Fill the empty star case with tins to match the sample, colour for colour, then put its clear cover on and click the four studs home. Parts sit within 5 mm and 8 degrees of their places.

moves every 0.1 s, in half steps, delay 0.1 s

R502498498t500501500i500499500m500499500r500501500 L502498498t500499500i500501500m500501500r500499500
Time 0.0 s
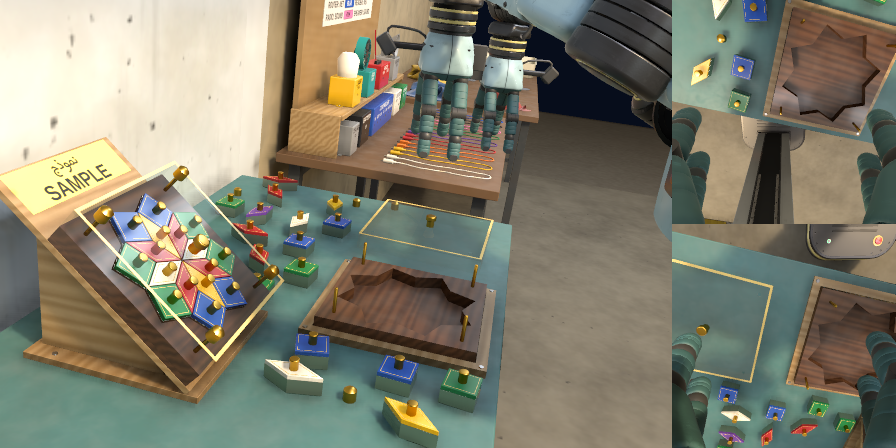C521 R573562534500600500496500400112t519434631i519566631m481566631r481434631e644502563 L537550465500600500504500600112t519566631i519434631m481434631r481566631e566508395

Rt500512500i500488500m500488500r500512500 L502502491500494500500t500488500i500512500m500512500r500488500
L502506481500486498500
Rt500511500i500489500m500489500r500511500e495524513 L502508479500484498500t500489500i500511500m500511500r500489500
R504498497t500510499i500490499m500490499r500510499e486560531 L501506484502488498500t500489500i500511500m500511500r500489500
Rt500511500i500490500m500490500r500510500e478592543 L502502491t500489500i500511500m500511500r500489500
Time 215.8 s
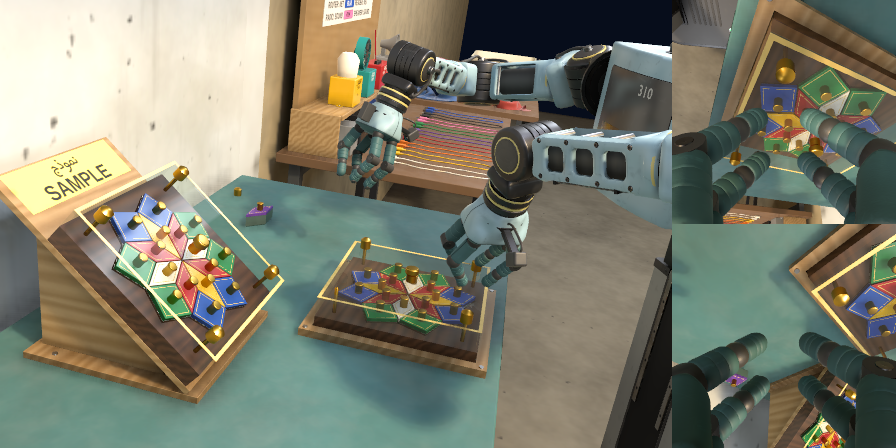C521 R517588538465590475558500418021t519481631i519518631m481519631r481481631e581552611 L558596466493591542402500482022t519519631i519481631m481482631r481519631e601530379

B541486549
B541486549
B534488541
B521492526
hold
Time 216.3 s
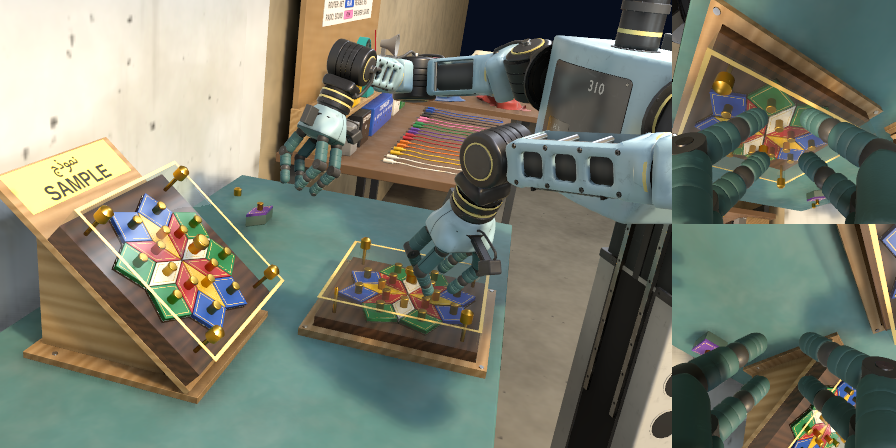C521 R493589523470591471569499427021t519481631i519518631m481519631r481481631e545552604 L545597458488591540405501468022t519519631i519481631m481482631r481519631e601530378

hold
hold
hold
hold
hold
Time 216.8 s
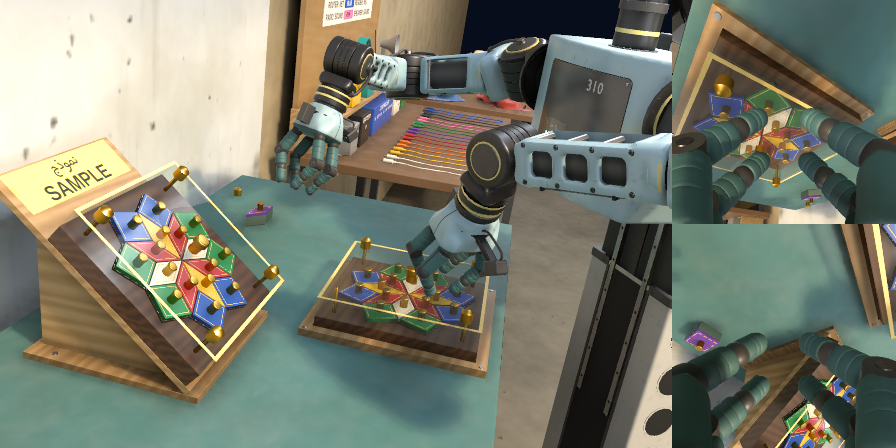C521 R491588520470590470571500429021t519481631i519518631m481519631r481481631e542552603 L545596456485591540406500465022t519519631i519481631m481481631r481519631e602530378

hold
hold
hold
hold
hold
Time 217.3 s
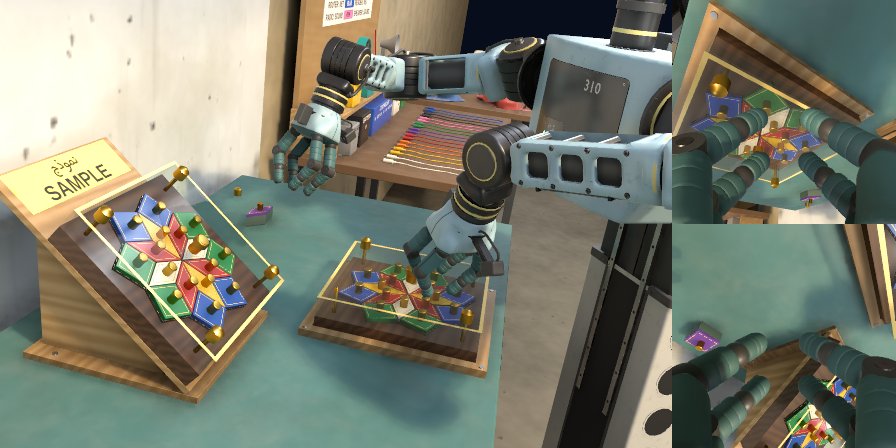C521 R491588520470590470571500429021t519481631i519518631m481519631r481481631e542552603 L544597456486591540406500466022t519519631i519481631m481481631r481519631e601530378

R493504524500506500500t500498501i500503501m500502500r500498500 L498496490500492500500
R484508550500512500500 L494492481500482500500
R470514582500520500500i500502500m500502500 L489488467500468500500
R462518604500526500500i500501500 L484486460500460500500
R454520617500530500500 L481486455500456500500
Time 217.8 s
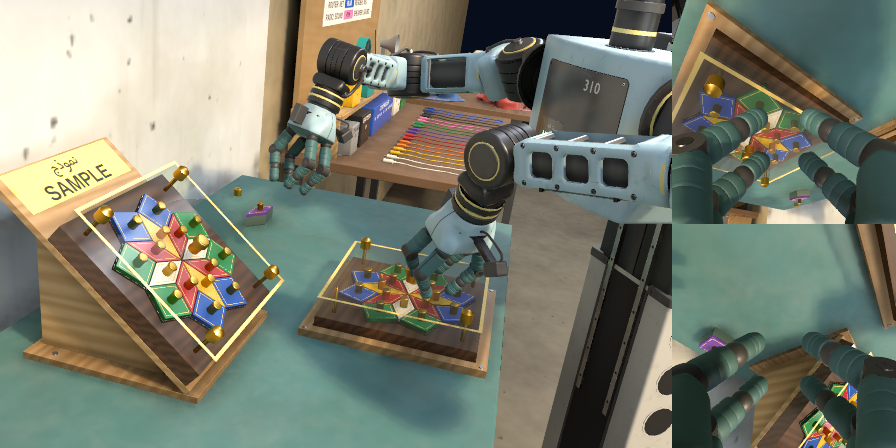C521 R488589526469591471567500426025t519479631i519521631m481520631r481479631e545551607 L543596453483591539409501458022t519519631i519481631m481481631r481519631e604530377

R453520622500532500500 L480486453500454500500
R454520624502532500500 L480486451500454500500
R454522624502532502500 L482484451498452502500
R454520624502532502500 L482484451498454502500
R454522624500532502500 L482484451498452500500
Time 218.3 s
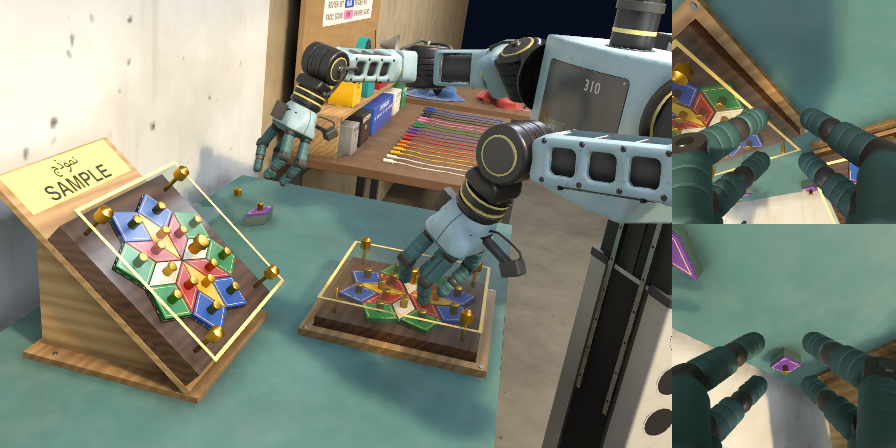C521 R478594551463591479549499413025t519479632i519521631m481521631r481479631e554546615 L538593443471591531428501431022t519519631i519481631m481481631r481519631e611531376

R454520624500532500500 L482484451500454500500
R454522624502532500500 L481484449500454500500
R455520621502532500500 L482486451500454500500
R456522623502532502500 L482486451498454500500
R456522623502532502500 L485488458498460500500
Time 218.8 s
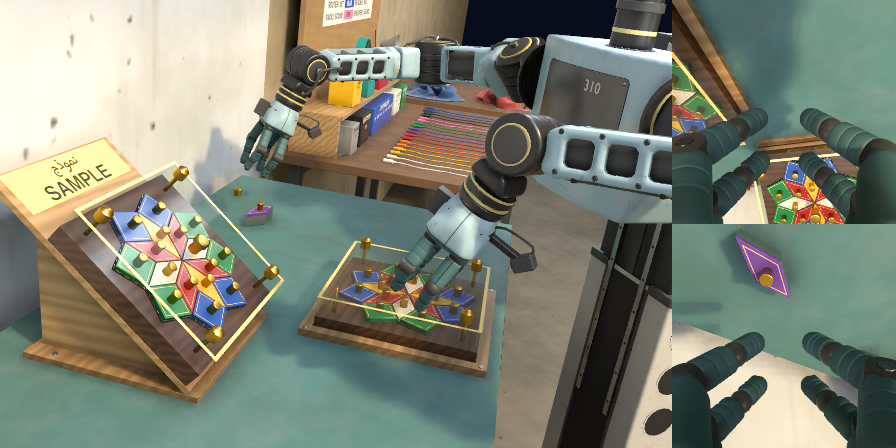C521 R468599577460591487528499404025t519479632i519521631m481521631r481479631e558544618 L534590433462591520454501411022t519519631i519481631m481481631r481519631e615532375

R456522623502532502500 L489488467498470500500
R455520621500532500500 L496492478500482500500
R455522621500532500500
R456526615500530502500 L501500496500496500500
R461534608502528502500 L502500500
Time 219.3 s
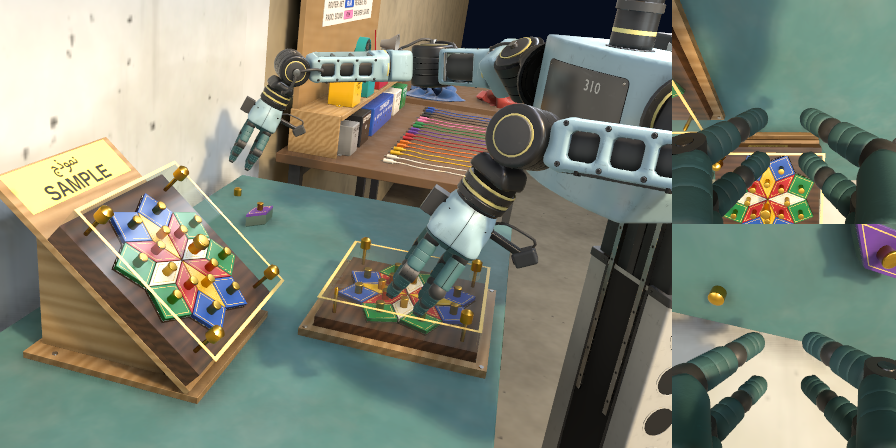C521 R458603603458591496506499400025t519479632i519521631m481521631r481479631e556546616 L531588426459591511474500404022t519519631i519481631m481481631r481519631e616532375

R472550581502522502500e466522472
R482564555502516502500
R491568526
R498560511
R500540500
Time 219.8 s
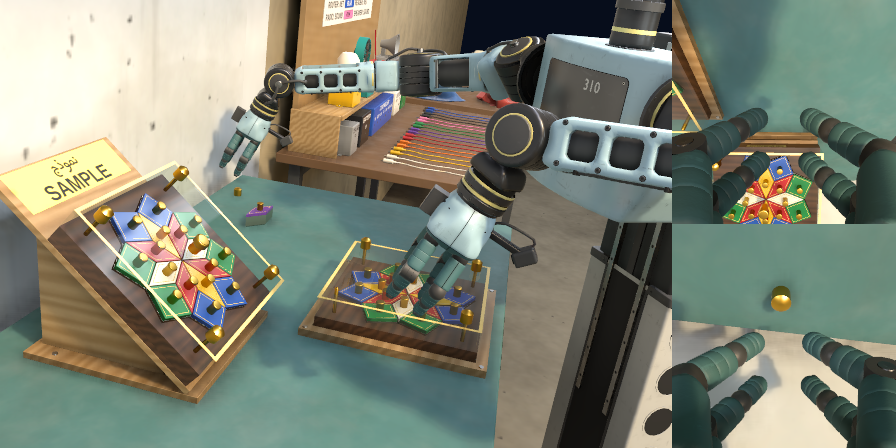C521 R452614619458591503491499400025t519479632i519521631m481521631r481479631e550551611 L531588426459591511474500403022t519519631i519481631m481481631r481519631e616531375

R502520498502500500500
hold
hold
hold
hold
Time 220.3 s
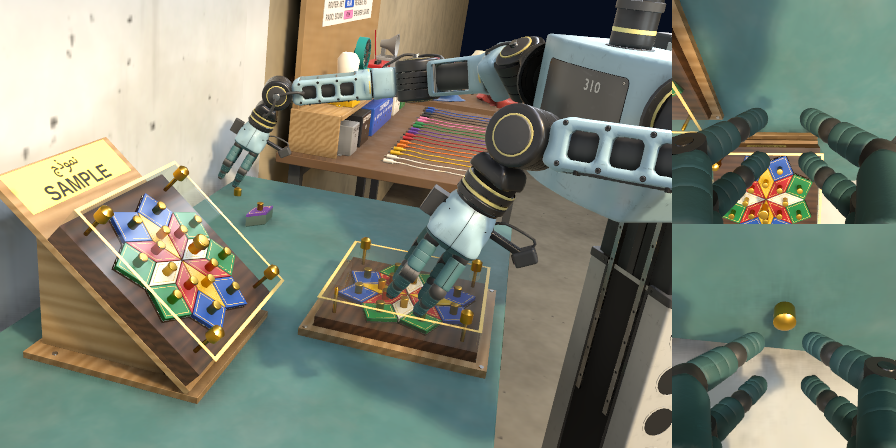C521 R451619620458591504491500400025t519479632i519521631m481521631r481479631e549553610 L531588426459591511474500403022t519519631i519481631m481481631r481519631e616531375

hold
hold
R504496497
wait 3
R502510500
R502520500
R504530499
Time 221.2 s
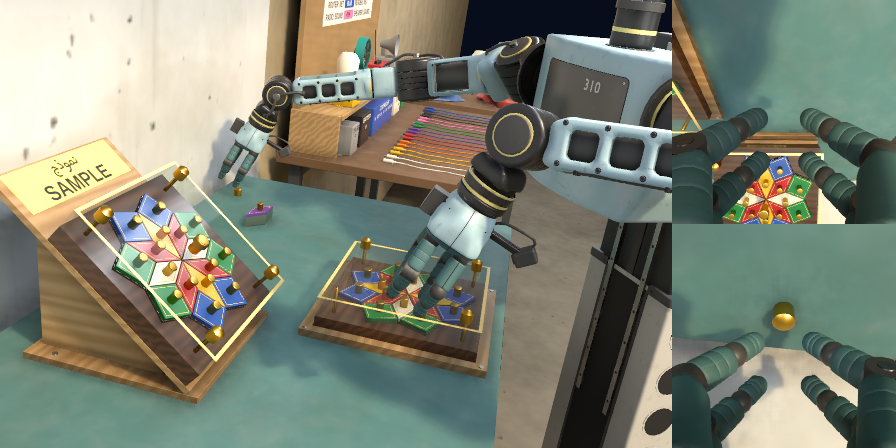C521 R451619619458591504491500400025t519479632i519521631m481521631r481479631e549553610 L531588426459591511474500403022t519519631i519481631m481481631r481519631e616531375

R504528499
R504520497
hold
hold
Rt500506500i500495500m500495500r500506500
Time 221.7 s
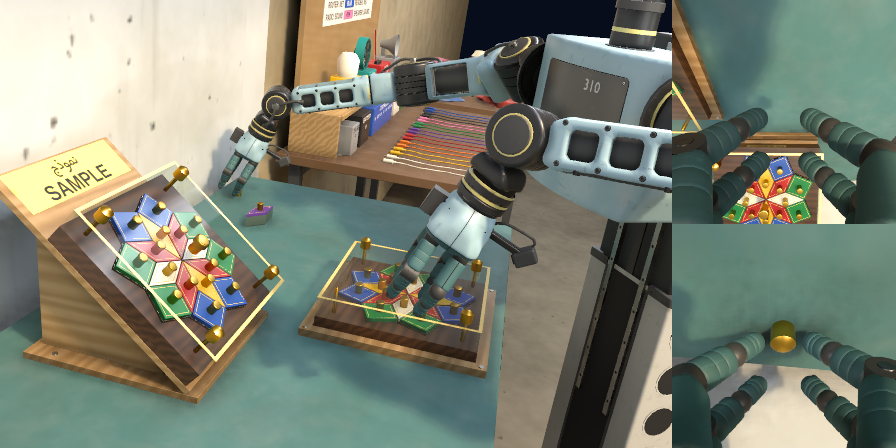C521 R451625619458591504491500400025t519479632i519521631m481521631r481479631e548555609 L531588426459591511474500403022t519519631i519481631m481481631r481519631e616531375

R502498500
Rt500506500i500495500m500495500
Rt500502499i500498499m500498499r500502499
Rt500505498i500493498m500494498r500507498
Rt500506497i500491497m500492497r500508497
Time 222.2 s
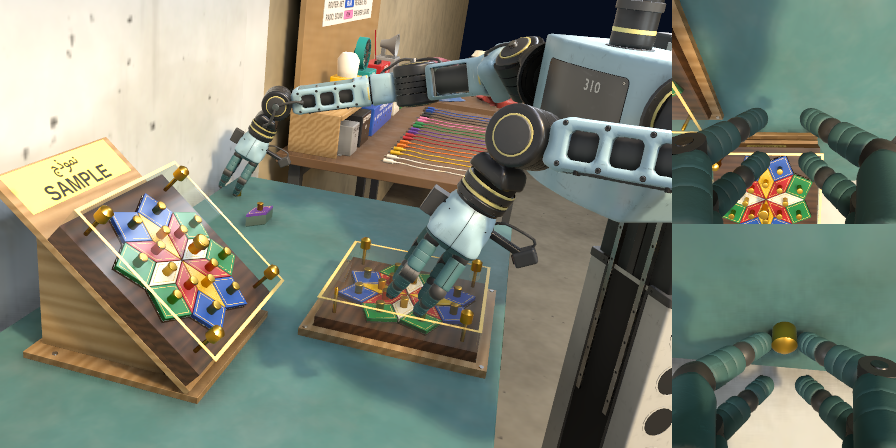C521 R451625619458591504491500400016t519485632i519517631m481516631r481484631e548555608 L531588426459591511474500403022t519519631i519481631m481481631r481519631e616531375

R502494500t500506498
R502472500
R503444495
R512422477500496500500
R519416453500490500500
